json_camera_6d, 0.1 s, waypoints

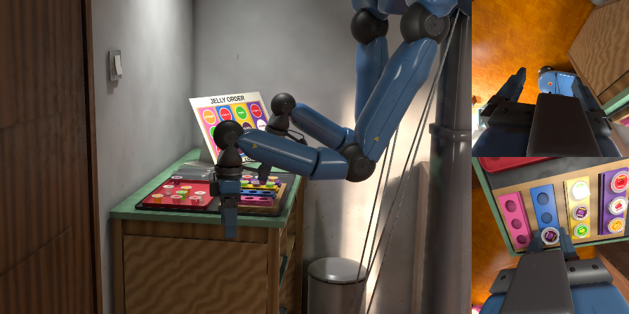R 85 56 1948, -25 94 24, 18 -20 96, 35. L -17 168 1556, 0 98 19, -10 -19 98, 94. Base. Camera 524, 1 -98 -19
{"right": {"position": [0.085, 0.056, 1.948], "rotation": [-0.953, -0.280, 0.118, 0.177, -0.196, 0.964], "gripper": 0.035}, "left": {"position": [-0.017, 0.168, 1.556], "rotation": [-0.995, 0.015, -0.099, -0.100, -0.193, 0.976], "gripper": 0.094}, "base": [0.000, 0.000, 0.000]}

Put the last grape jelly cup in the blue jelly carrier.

{"right": {"position": [0.096, 0.066, 1.944], "rotation": [-0.954, -0.276, 0.120, 0.176, -0.188, 0.966], "gripper": 0.000}, "left": {"position": [-0.018, 0.168, 1.556], "rotation": [-0.995, 0.014, -0.099, -0.100, -0.193, 0.976], "gripper": 0.094}, "base": [0.000, 0.000, 0.000]}
